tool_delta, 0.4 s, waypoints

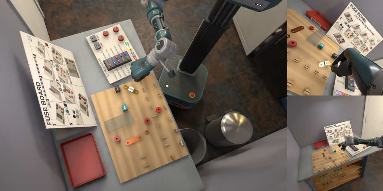R 56 944 385, -5 100 -3, -91 -6 -40, 0, tips 15 39 124, 16 54 126, 7 45 63, -10 43 56, -22 41 51. Base. Camera 1045, 8 95 31, 100 -8 0

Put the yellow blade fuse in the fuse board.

R360553507500500499500t501509498i502490497m500499500r500500500l500500500 B500500500
